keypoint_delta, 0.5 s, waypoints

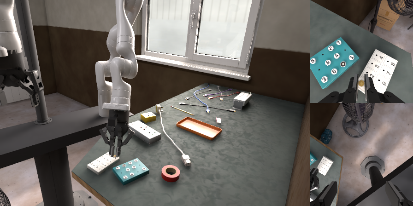R -377 228 530, 2 100 2, -100 2 2, 85. L -122 435 608, -4 86 -50, -100 0 8, 11. Camera 485, 2 37 93, 100 -5 0

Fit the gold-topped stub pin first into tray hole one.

L500503500504500500495500500
